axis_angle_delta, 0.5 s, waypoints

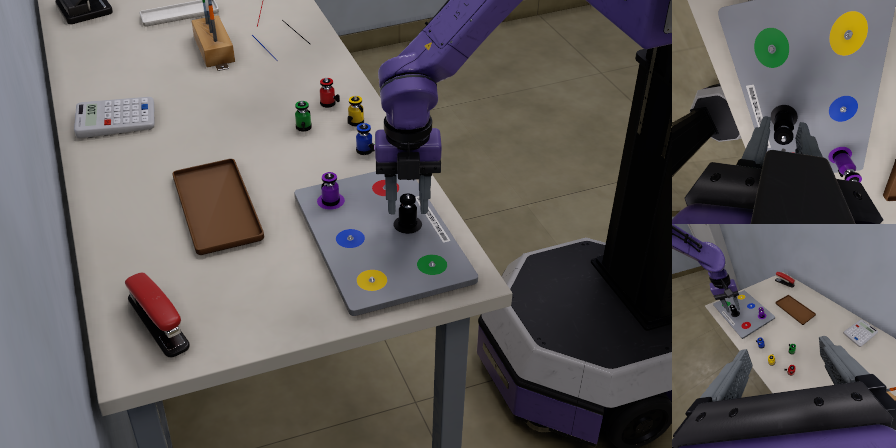R 510 -160 310, 58 59 -55, 78 -59 19, 94. L 581 267 58, 0 0 -100, 94 -33 0, 38. Camera 982 1301 946, -20 -74 -64, -95 30 -5

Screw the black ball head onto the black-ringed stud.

right position: 0.0 0.0 0.0
left position: 0.0 0.0 0.0; rotation: 0.00 0.00 1.00 19.3; gripper: 0.0
